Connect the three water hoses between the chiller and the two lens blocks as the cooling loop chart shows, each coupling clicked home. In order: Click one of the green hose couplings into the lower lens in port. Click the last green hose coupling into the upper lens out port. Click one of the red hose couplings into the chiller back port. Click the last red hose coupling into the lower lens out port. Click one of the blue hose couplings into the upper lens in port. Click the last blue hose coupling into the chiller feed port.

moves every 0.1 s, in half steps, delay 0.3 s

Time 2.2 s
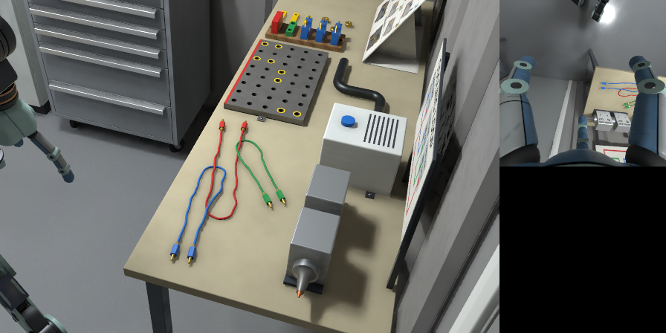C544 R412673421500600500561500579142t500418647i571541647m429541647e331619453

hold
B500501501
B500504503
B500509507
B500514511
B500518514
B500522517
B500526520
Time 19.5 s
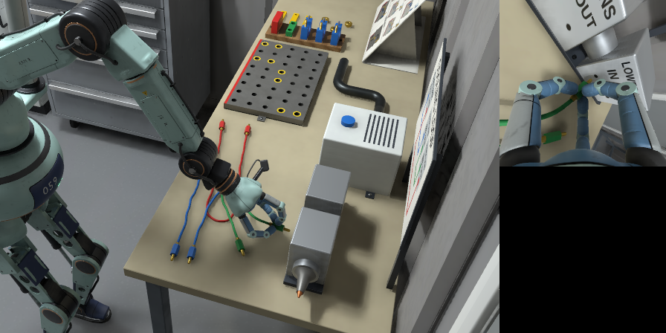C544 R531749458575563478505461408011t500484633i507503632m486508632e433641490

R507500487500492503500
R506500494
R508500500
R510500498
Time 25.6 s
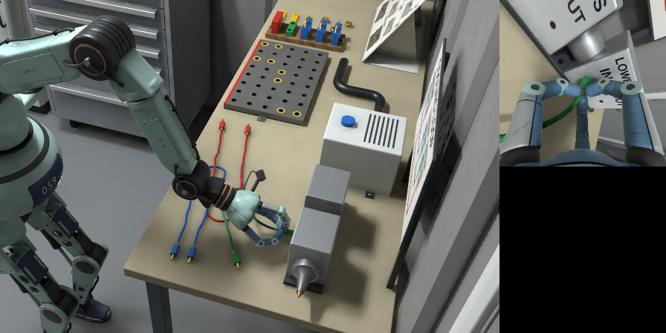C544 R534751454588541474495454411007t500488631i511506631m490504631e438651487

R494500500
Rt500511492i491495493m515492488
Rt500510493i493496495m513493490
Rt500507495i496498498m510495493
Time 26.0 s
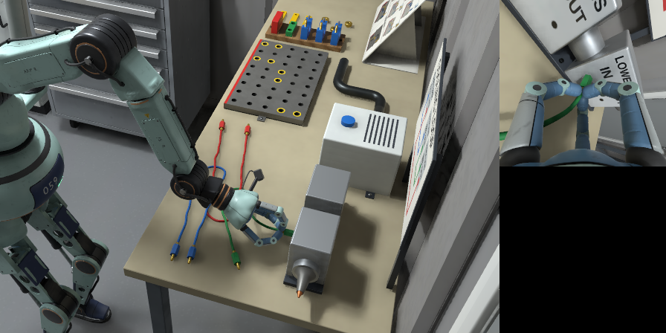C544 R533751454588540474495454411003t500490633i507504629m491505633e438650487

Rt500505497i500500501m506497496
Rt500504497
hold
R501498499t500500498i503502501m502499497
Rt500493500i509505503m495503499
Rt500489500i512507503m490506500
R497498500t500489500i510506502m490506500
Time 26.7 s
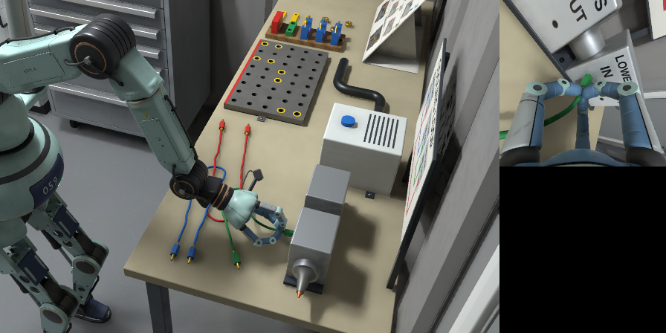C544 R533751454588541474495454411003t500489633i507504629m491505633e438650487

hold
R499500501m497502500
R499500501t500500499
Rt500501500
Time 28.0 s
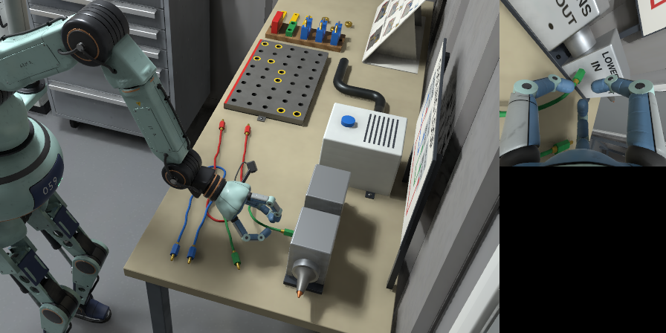C544 R525743455584541464486454413029t500478633i519511632m480511632e433641491

R463494492509564514500
R464504494515560514500
R466512492522558512500
R472522492529556511500
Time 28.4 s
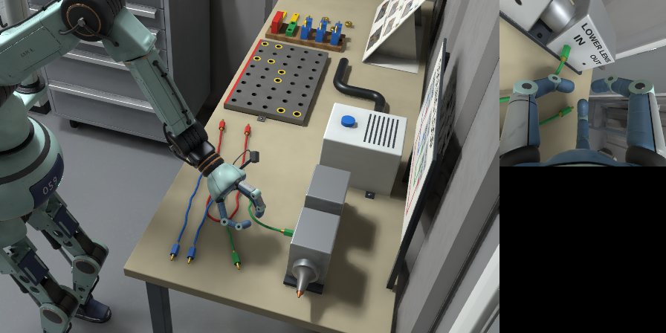C544 R516740453558548434454453425029t500478633i519511632m480511632e433636502

R479530493531550508500
R484534496527536506500
R486534498518522504500
R490528499509510503500
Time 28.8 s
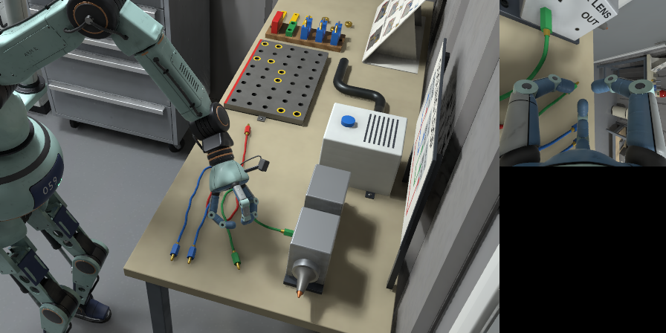C544 R508744451526565429430462440029t500478633i519511632m480511632e435638504

R494522497
R497514497
R499506499
hold
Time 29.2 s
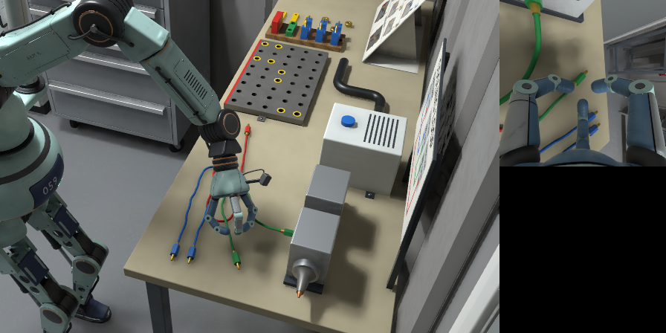C544 R506751451517571432425465444029t500478633i519511632m480511632e437642502

hold
R500500500
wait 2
R500506492
R501514482
R502522472
R502528469500498500500
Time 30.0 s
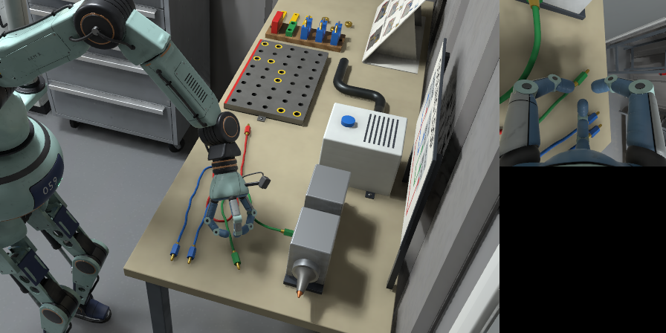C544 R505752450517571432425465444029t500478633i519511632m480511632e437642502

R501530473
R504526482
R503522489
R501516493t500505500i496498500m504498500
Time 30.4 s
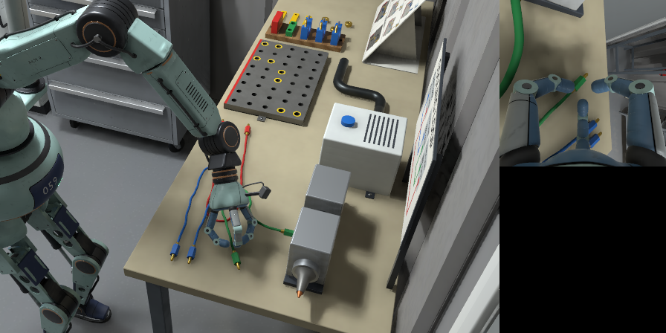C544 R506757444518571432425465444029t500478633i519511632m480511632e439647498

R500510497
Ri496498500m504498500
R500502500t500504500i496498500m504497500
Ri496497500m504497500
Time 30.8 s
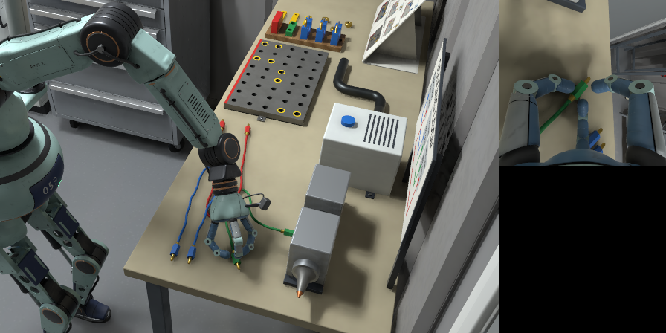C544 R506761442518571432425465444027t500479633i519511632m481511632e440649497

R501502499t500504500i496497500m504497500
Rt500499500i496497500m499500500
R500502500i496498500m499500499
Rt500498499i496498500
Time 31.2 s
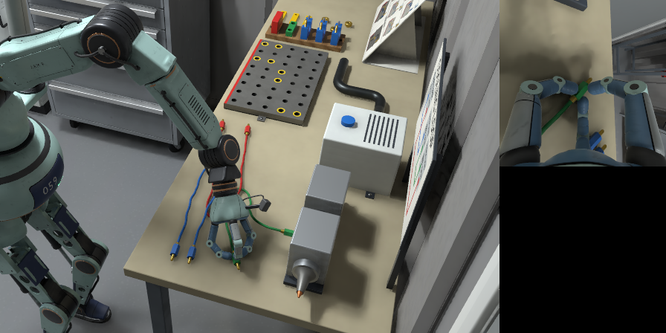C544 R506762442518571432425465443016t500484633i513508633m486509633e441650497

Ri496498500
Ri496498500
Rt500501500i499500499m500499500
Rt500504498i497498497m503497498
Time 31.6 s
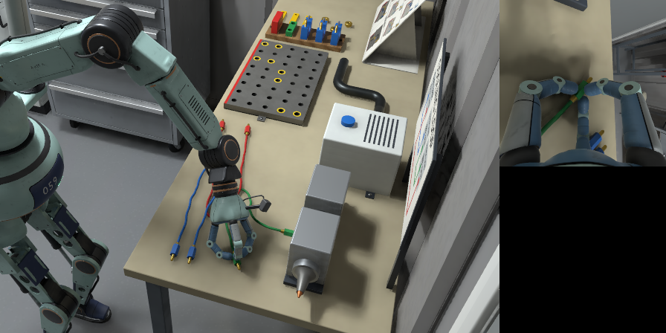C544 R506762442518571432425465444013t500483633i509505633m486509632e441650497

Ri496497496m504497497
Rt500504498i496497497m505497497
R500500500i496498498m505496497
R501488501
R503474506499496499500i498499499
R505456513496488496500t500503498i500500501m504497497
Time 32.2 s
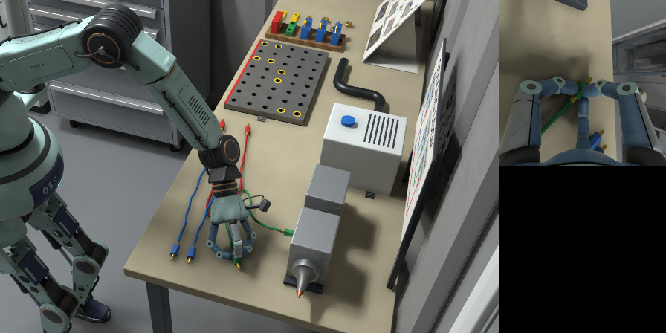C544 R506762442518571432425465444011t500484632i507504631m486509632e441650497

R506444520494478494500m504496497
R511440527491472495500
R512450531491468495500
R516460535493466493500
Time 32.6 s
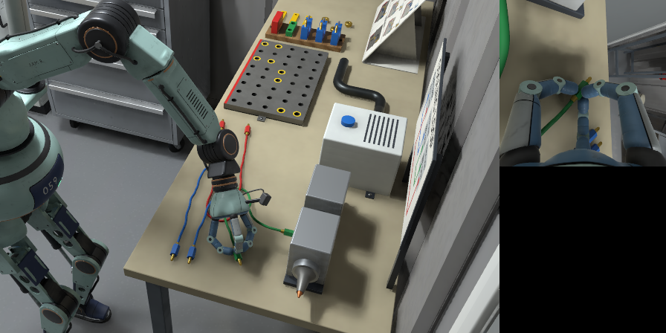C544 R507757443522570432427465441010t500484633i506503631m486509633e438646498

R518470539494464494500
R521480542496464496500
R522486543497464497500
R522496546499464499500
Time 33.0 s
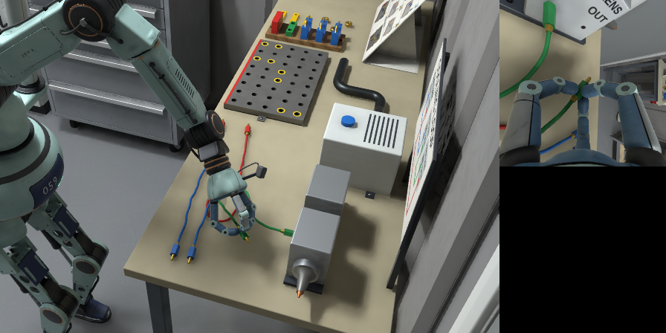C544 R510745450540565435441464428010t500484633i506503631m486509633e432636501

R522500546500464500500
R524504547500464503500
R525504549500464503500t500504498m504495496
R530506550500464500500t500505497i499500500m505494495
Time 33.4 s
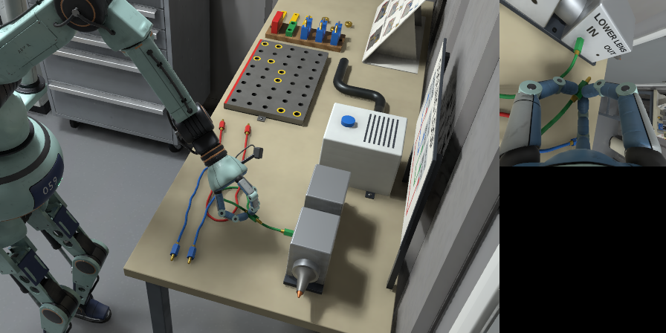C544 R516742460558562447462463415010t500484633i506503631m486509633e429632502

R535510550500464500500
R544518544499468501500
R552522533499472501500
R550524514499482501500
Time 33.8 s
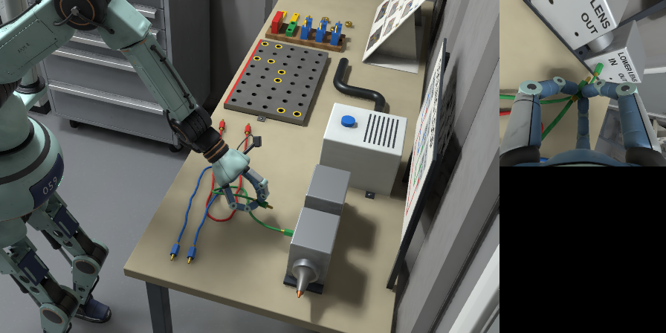C544 R523743472570563466489462408010t500484633i506504632m486509633e430633502

R541520498500492500500
R531512494
R520506494t500504497m504494495
R513500495m504495496
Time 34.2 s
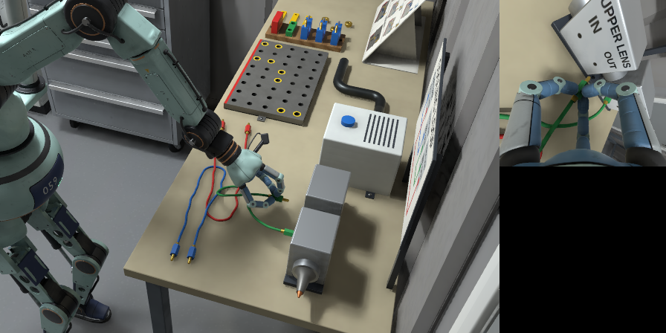C544 R533748478574563477505461408010t500484633i506504632m486509633e435640501

Rt500503498i500501501
R501500499
hold
hold
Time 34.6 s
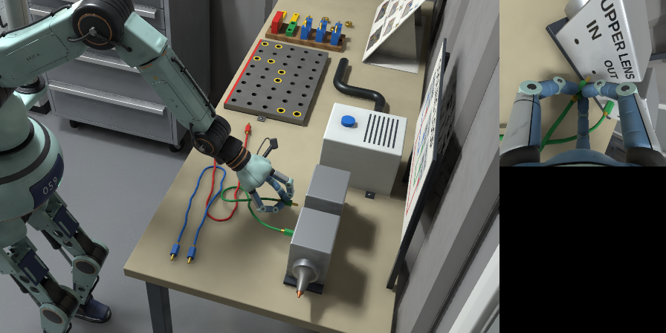C544 R537749477574563478505461408010t500484632i506504632m486509633e436642501

hold
R504500498499502499500
R510502498499504499500
R511502497500506500500
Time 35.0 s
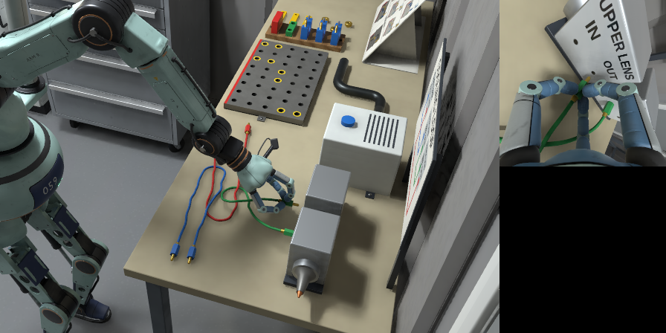C544 R537749477574563478505461408011t500484632i507505632m486509632e437642501

R510500498500506500500
R508500500
R507502498
R508500497
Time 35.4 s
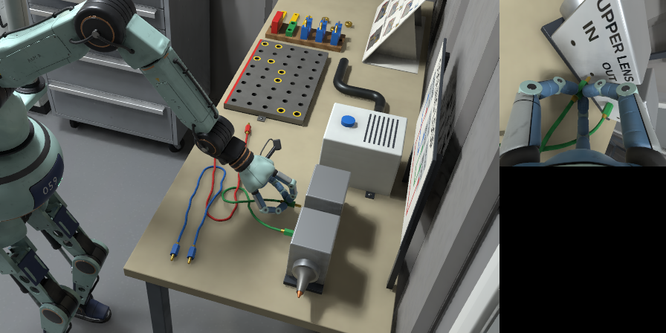C544 R539749476574563475502461408011t500484632i507505632m486509632e438644501

R510500495500500497500
R506500497497500492500
R501500499497500486500
R500498500495500482500
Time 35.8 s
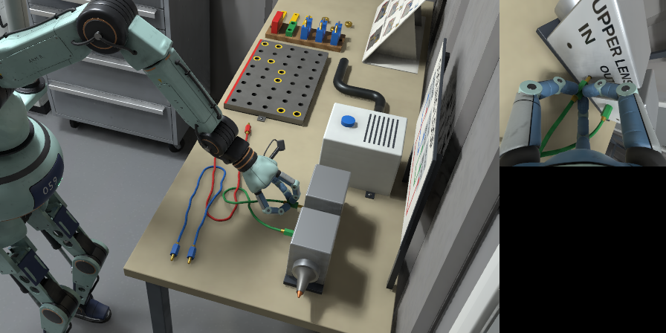C544 R541750475574562474501461408011t500484632i507505632m486509632e438645501

R500500500495500482500i499498498m502497498
R501500501495500487500t500502499
R501500501
Rm503497498
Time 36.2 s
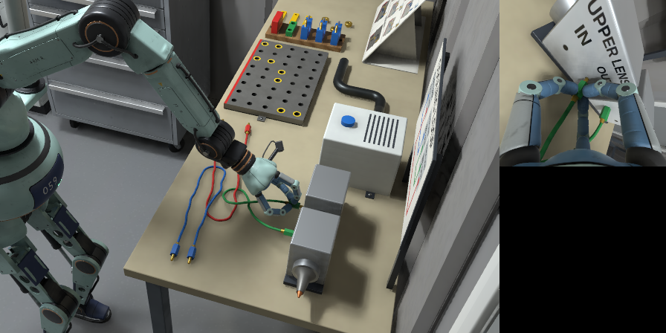C544 R541749475579555473498459409011t500484632i506505633m486509632e439646501

hold
hold
R501500499t500503498i499500499m504496497
Rt500505497i496498497m507495495
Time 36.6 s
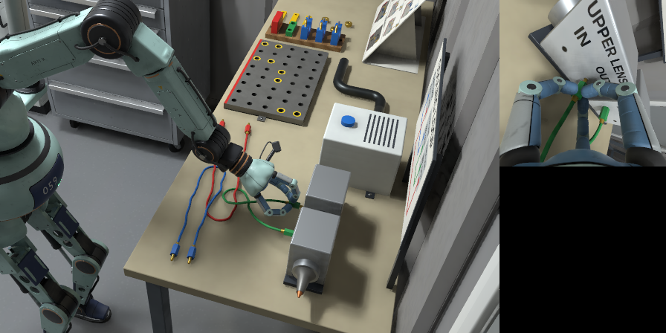C544 R541749475582550472495457410010t500484633i506503631m486509632e440647501

R506498497t500507496i494497496m509493494
R510498495t500508495i494496495m510492492
R513500495t500509494i493496494m512491491
R513500495t500511493i492496494m514491489
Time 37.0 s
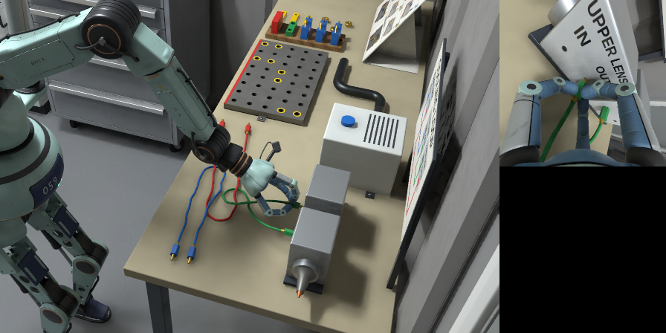C544 R541749475582550472495457410009t500484632i505503630m486509632e440647501

R513498495t500512492i491495494m516490488
Rt500514491i491495494m518490486
Rt500514490
Rm518489485
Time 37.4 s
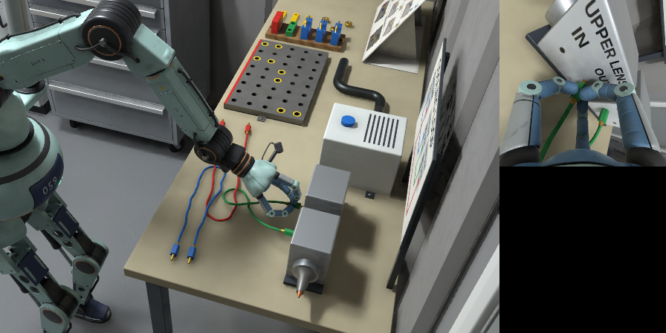C544 R543749474582550472496457410008t500484633i503502628m485508632e440648501

Ri492495495
hold
Rt500511492i494497496m514492489
Rt500504498i498499499m505497497
R501500499t500499500i501500500m499500500
Rt500497500i503502500m497502500
R500500500t500496500i504502500m496502500
R492506503498498496500
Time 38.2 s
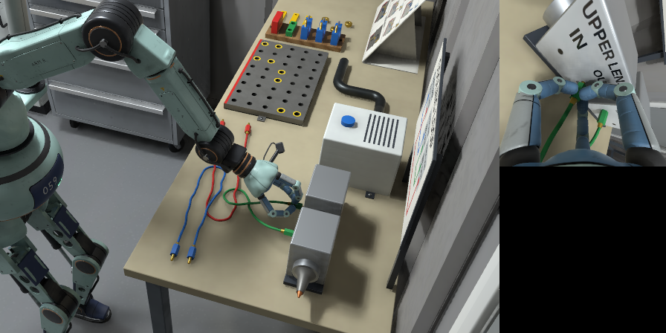C544 R543749474582550472496457410008t500484633i503501628m485508633e440648501

R486508506497498492500t500500499i508505503m501500500
R485510505497496492500i508505504
R485510505497496492500t500507500i500500505m505498500
R485512505497496492500t500506500i499499503m504497500
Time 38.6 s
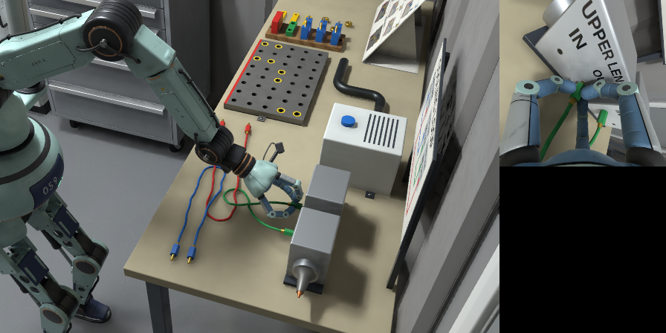C544 R543749474583549472495457410016t500480633i506503628m482510633e440648501

R485510505497496492500t500505500i497498501m504497500
Rt500505500i500500499m505497500
Rt500504500m505498500
R503502500t500504500m505498500
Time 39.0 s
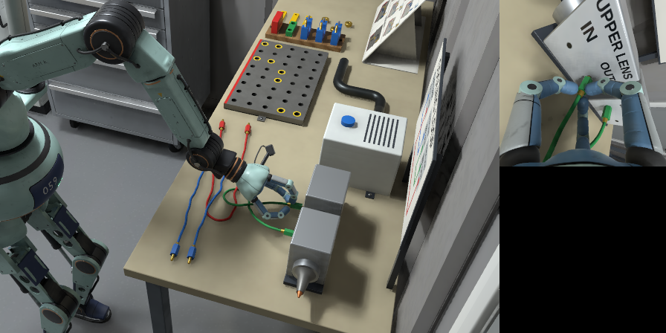C544 R540751476586543473495455411014t500485633i511506634m486508633e441650500

R503502500t500505500m505497500
Rt500500499
Rt500504497i493496495m506496495
Ri492496495m506496495
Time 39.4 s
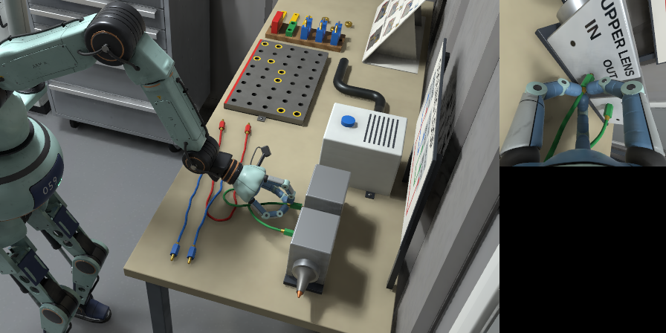C544 R539752476588541474495454411008t500490633i513507634m490506634e441650500

hold
hold
R504496498i493496496
R506492497
R510492495
